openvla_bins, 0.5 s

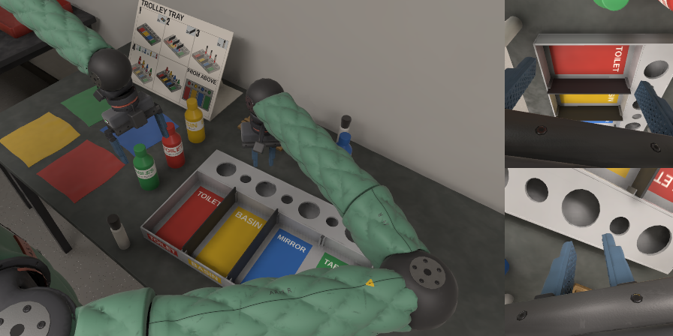R 29 -19 1057, 0 67 74, -100 5 -5, 30. L -265 -56 987, 17 74 65, 72 -55 43, 110. Base. Camera 922, 0 -67 -75

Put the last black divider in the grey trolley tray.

138 65 178 127 82 77 70 127 128 128 128 128 128 255 128 128 128
